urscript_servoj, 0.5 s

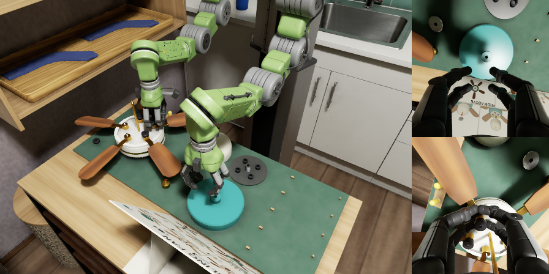R joints -27 0 63 48 120 147 100, 496 12 108, -1 0 -100, 68 73 -1, 0, tips 19 -10 142, 18 2 140, -18 17 146, -18 -18 146. L joints 18 7 58 52 110 160 31, 535 348 139, 0 0 -100, -50 87 0, 31, tips 19 23 146, 18 -24 147, -18 -23 146, -18 24 147. Torso joints 743. Base. Camera 812 760 786, -41 -59 -69, -81 59 -3
servoj([-0.4675, 0.0073, 1.1081, 0.8422, 2.1011, 2.5719, 1.7447]) # right
rq_move(255) # right
set_thumb([0.019, -0.010, 0.142]) # right
set_index([0.018, 0.002, 0.140]) # right
set_middle([-0.018, 0.017, 0.146]) # right
set_ring([-0.018, -0.018, 0.146]) # right
servoj([0.3194, 0.1196, 1.0199, 0.9064, 1.9136, 2.7861, 0.5483]) # left
rq_move(192) # left
set_thumb([0.019, 0.023, 0.146]) # left
set_index([0.018, -0.024, 0.147]) # left
set_middle([-0.018, -0.023, 0.146]) # left
set_ring([-0.018, 0.024, 0.147]) # left
set_torso([0.743])
set_base([0.000, 0.000, 0.0000])

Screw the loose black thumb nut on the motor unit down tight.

servoj([-0.4693, 0.0879, 1.0043, 0.8920, 2.0548, 2.6263, 2.3778]) # right
rq_move(194) # right
set_thumb([0.019, -0.024, 0.146]) # right
set_index([0.018, 0.023, 0.147]) # right
set_middle([-0.018, 0.022, 0.146]) # right
set_ring([-0.018, -0.022, 0.147]) # right
servoj([0.3194, 0.1173, 1.0405, 0.8910, 1.9033, 2.7975, 0.5379]) # left
set_index([0.018, -0.023, 0.147]) # left
set_ring([-0.018, 0.024, 0.146]) # left
set_torso([0.739])
set_base([0.000, 0.000, 0.0002])
